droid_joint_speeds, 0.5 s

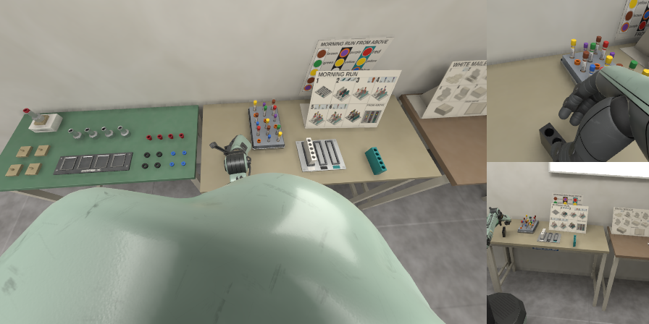R joints -35 -13 127 -8 -70 56, 442 268 117, 6 50 -86, 98 -17 -4, 36, tips 20 29 148, 31 83 150, 8 85 149, -14 48 79. Torso joints 745. Base. Camera 85 27 853, 39 19 -90, 44 -90 0

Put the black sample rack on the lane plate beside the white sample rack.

[-0.47, 0.15, -0.09, -0.77, -0.55, 0.82, 0.67, 0.000, 0.001, -0.001, -0.002, 0.000, -0.001, 0.002, 0.000, -0.001, 0.000, 0.000, 0.000, 0.000, 0.000, 0.000, 0.000]
